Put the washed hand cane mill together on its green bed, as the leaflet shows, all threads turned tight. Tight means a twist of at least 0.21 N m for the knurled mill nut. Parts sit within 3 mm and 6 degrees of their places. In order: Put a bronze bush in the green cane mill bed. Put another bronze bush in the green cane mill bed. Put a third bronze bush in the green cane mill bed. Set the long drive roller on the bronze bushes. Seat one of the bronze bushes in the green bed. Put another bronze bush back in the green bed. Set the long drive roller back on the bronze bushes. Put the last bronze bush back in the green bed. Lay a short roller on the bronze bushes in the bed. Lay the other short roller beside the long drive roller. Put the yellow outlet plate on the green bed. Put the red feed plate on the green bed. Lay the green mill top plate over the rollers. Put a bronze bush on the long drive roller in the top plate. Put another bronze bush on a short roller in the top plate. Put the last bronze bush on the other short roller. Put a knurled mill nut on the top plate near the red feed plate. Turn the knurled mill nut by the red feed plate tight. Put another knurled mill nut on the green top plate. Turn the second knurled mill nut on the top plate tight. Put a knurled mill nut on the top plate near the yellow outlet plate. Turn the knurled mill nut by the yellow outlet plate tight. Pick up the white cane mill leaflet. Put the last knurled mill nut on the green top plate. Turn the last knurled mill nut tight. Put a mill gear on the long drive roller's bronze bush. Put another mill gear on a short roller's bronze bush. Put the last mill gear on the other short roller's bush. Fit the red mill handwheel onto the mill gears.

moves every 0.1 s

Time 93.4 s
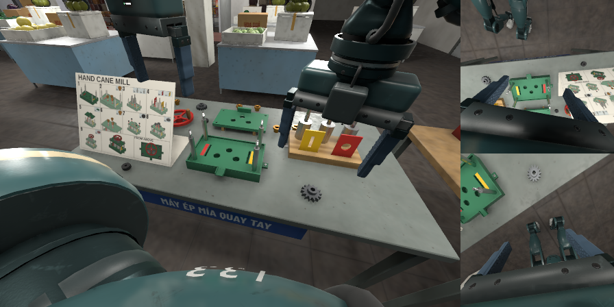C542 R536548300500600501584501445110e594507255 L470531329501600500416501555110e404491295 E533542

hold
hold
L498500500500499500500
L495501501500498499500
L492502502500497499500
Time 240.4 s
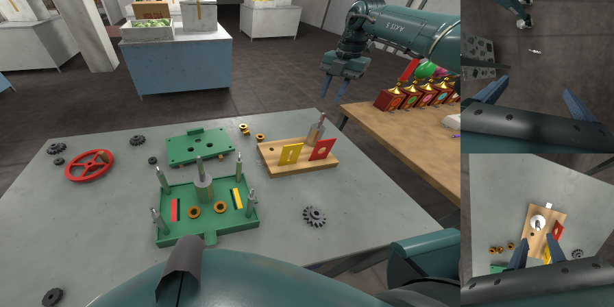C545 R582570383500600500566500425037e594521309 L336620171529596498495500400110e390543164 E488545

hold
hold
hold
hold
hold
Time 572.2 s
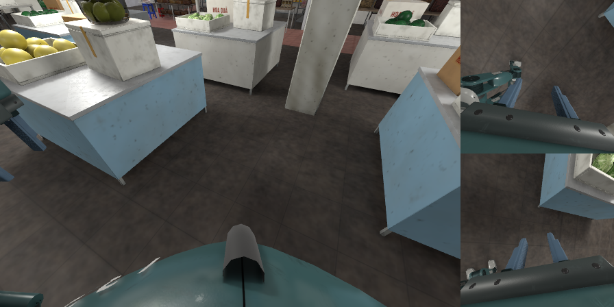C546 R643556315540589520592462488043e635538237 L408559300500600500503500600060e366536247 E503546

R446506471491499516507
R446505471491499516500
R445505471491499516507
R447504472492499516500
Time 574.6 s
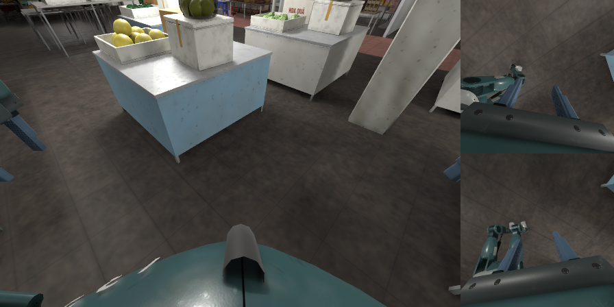C546 R602560293500600499600500495060e637537232 L408559300500600500503500600060e369536251 E503546

B481534568
B480536571
B480536573
B480536574
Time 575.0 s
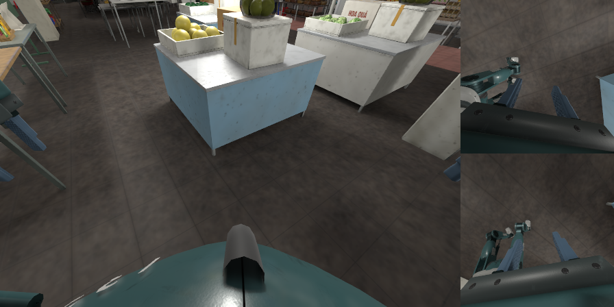C546 R602560293500600499600500495060e635537234 L408559300500600500503500600060e366536247 E503546

B479537575
B479538576
B479537574
B479537573
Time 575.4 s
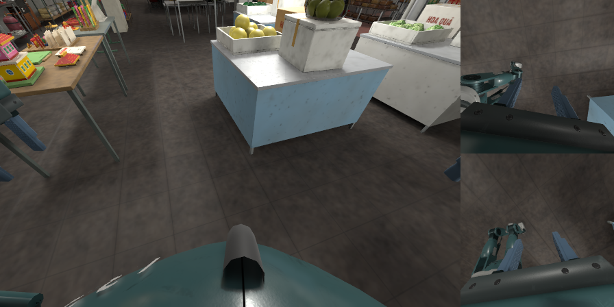C546 R602560293500600499600500495060e638537231 L408559300500600500503500600060e369536251 E503546

B480536573
B481535572
B481534569
B482533565
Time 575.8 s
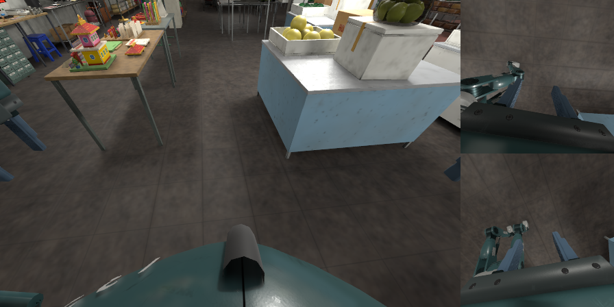C546 R602560293500600499600500495060e637537231 L408559300500600500503500600060e369536251 E503546

B483531562
B484529557
B486527553
B487524548
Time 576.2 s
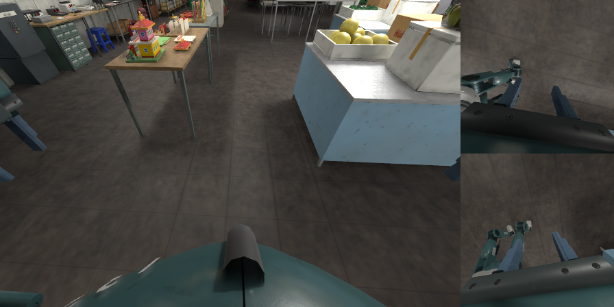C546 R602560293500600499600500495060e637537232 L408559300500600501503499600060e368536250 E503546

B489521542
B491518536
B492515531
B494512525
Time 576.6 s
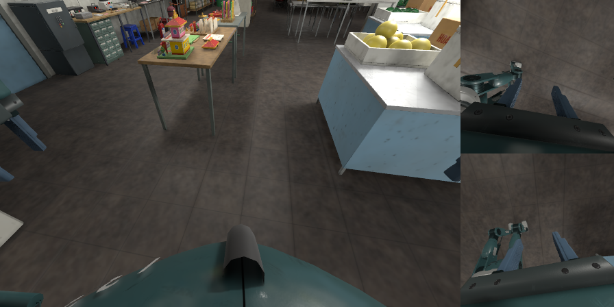C546 R602560293500600499600500495060e636537233 L408559300500600501503499600060e367536248 E503546

B496509517
B497506510
hold
hold
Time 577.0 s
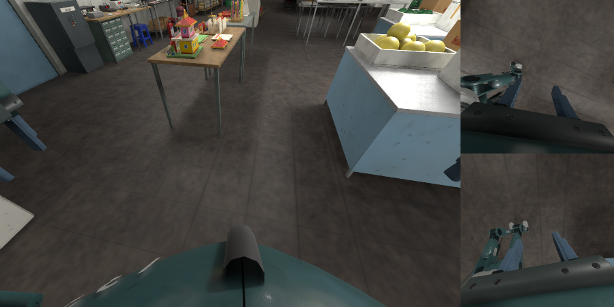C546 R602560293500600500600500495060e635537234 L408559300500600501503499600060e366536247 E503546

hold
hold
hold
hold
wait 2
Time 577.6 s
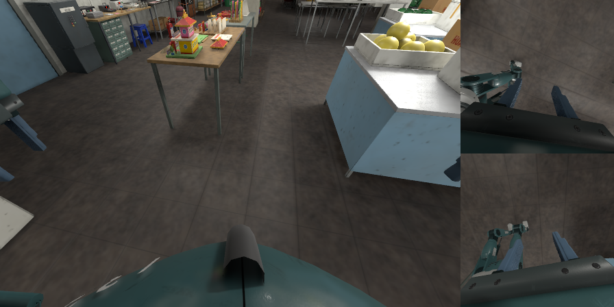C546 R602560293500600500600500495060e635537234 L408559300500600500503500600060e366536247 E503546

B502500500
B505499500
B508498499
B512497499
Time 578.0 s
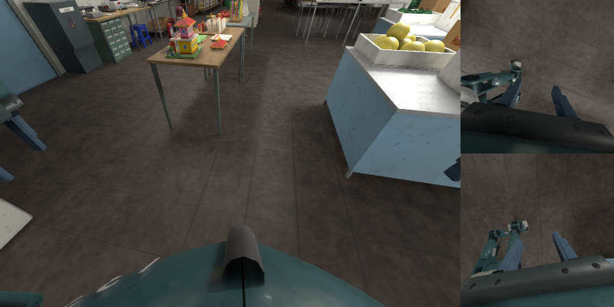C546 R602560293500600500600500495060e635537234 L408559300500600501503499600060e366536246 E503546

B516496499
B520495499
B523494499
B526494499
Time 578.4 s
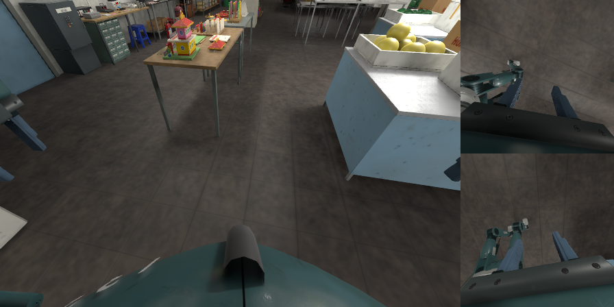C546 R602560293500600500600500495060e635537233 L408559300500600501503499600060e366536245 E503546

B529493498
B532492498
B535491498
B539491498
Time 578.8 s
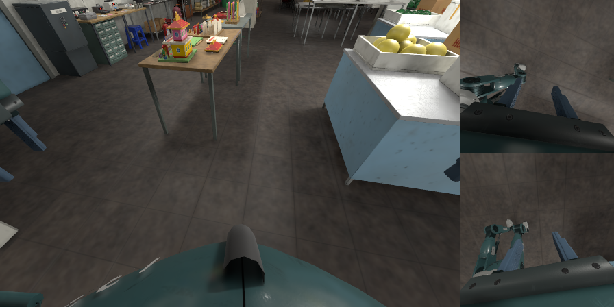C546 R602560293500600500600500495060e634537232 L408559300500600501503499600060e366536245 E503546

B541490497
B544489497
B547488497
B551488497
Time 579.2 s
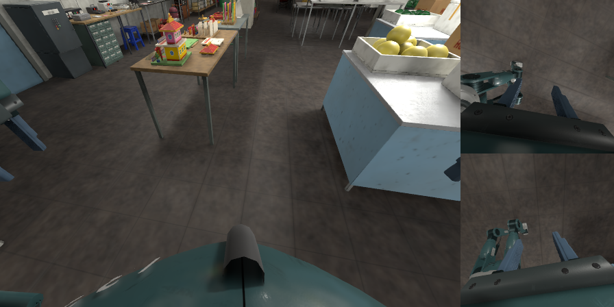C546 R602560293500600500600500495060e634537232 L408559300500600501503499600060e365536244 E503546

B554487497
B554487497
B557486497
B560485497
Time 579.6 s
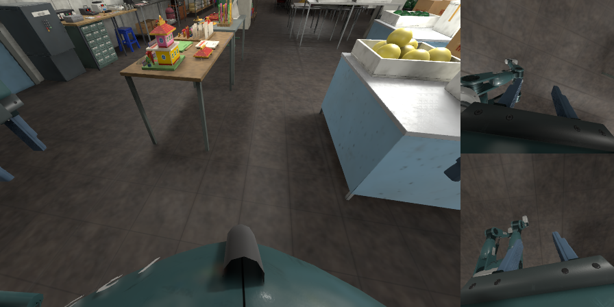C546 R602560293500600500600500495060e634537231 L408559300500600501503499600060e365536244 E503546

B562485496
B563485496
B565484496
B566484496
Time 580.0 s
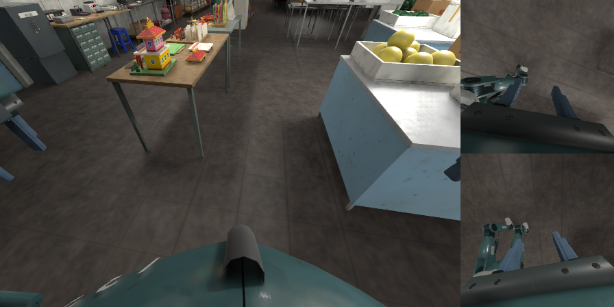C546 R602560293500600500600500495060e634537231 L408559300500600501503499600060e365536243 E503546

B569483496
B569483496
B570483496
B573482496
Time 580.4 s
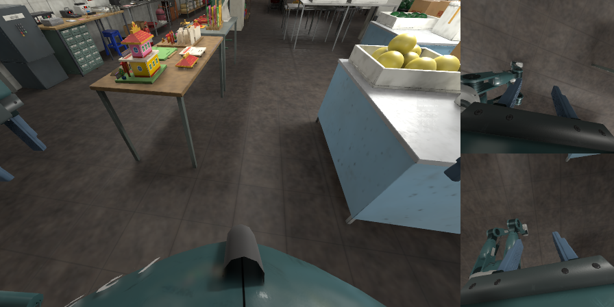C546 R602559293500600500600500495060e635537235 L408559300500600501503499600060e366536247 E503546

B572482496
B573482496
B574482495
B575482495
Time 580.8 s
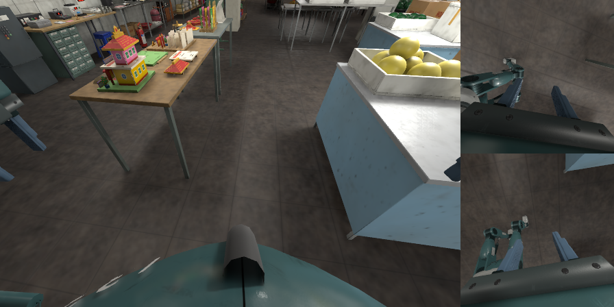C546 R602560293500600500600500495060e634537230 L408559300500600500503500600060e365536243 E503546

B575482496
B575482496
B574482496
B573482495
